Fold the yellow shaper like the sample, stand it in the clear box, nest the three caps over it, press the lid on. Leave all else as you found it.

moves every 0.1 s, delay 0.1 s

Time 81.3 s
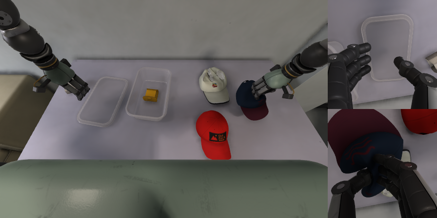C560 R609620346484598508401484496000t500482643i523494644m500499646r477494644e641543271 L407610336500600500406500534041t500530645i523472647m500472647r477472647e367526276 E500560

R456474521498501498500e477464538
R455476519498501498500e473462536
R455477518497501498500e469466536
R452481513497501498500e467470534
R450486508498502497500e467474530
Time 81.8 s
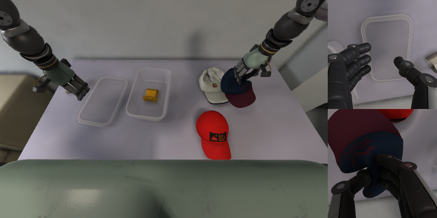C560 R583608356488599503401488499000t500482643i523494644m500499646r477494644e627524290 L407611336500600500406500534041t500530645i523472647m500472647r477472647e367526276 E500560

R447491503499502496500e466481529
R444495499499502496500e465487528
R444496497499503496500e460484527
R443496496499503496500e454481526
R443496497499502496500e453487525
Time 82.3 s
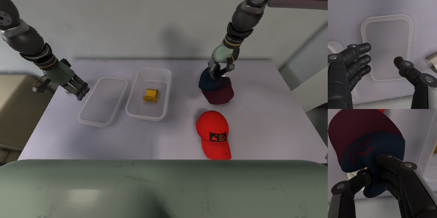C560 R556605357496600501400496504000t500482643i523494644m500499646r477494644e611516302 L407611336500600500406500534041t500530645i523472647m500472647r477472647e367526276 E500560

R442497498499502497500e451494525
R443499499499502498500e451494520
R444499499500502500500e450491515
R445499500500502501500e452495512
R445500500500502501500e451501512
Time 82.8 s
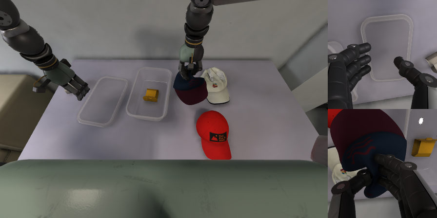C560 R521604357500600500400500508000t500482643i523494644m500499646r477494644e579509314 L407611336500600500406500534041t500530645i523472647m500472647r477472647e368526276 E500560

R446501501501502500500
R445500501501502500500
R448500500500502501500
R455500500500502501500
R462500500
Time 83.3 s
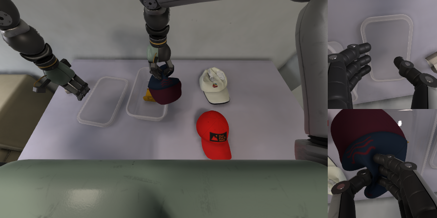C560 R495605358500600500401500512000t500482643i523494644m500499646r477494644e558512318 L407611336500600500406500534041t500530645i523472647m500472647r477472647e368526276 E500560

R471500500501501500500
R481500499
R489499499
R496499499
hold
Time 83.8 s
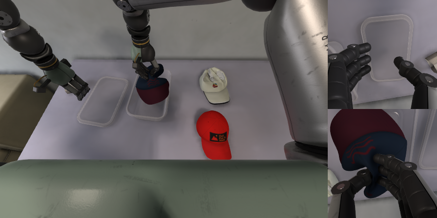C560 R482605358500600500401500513000t500482643i523494644m500499646r477494644e543515317 L407611336500600500406500534041t500530645i523472647m500472647r477472647e368526276 E500560

hold
hold
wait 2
R503499498e499498499
Re499498499
hold
